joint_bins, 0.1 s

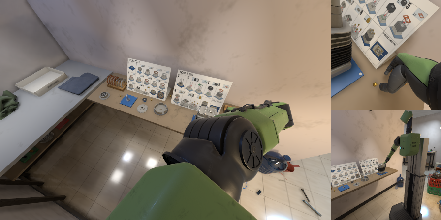R joints -52 60 41 25 101, 41 -709 68, -1 11 -99, 67 -73 -9, 17, tips 15 24 124, 15 69 126, 6 43 74, -10 40 67. Torso joints 838. Base. Head -49 54. Camera 98 -55 803, 38 -44 -81, -75 -66 0

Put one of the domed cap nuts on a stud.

132 126 125 131 121 45 128 128 128 128 128 128 128 128 128 128 128 128 128 128 128 128 128 128
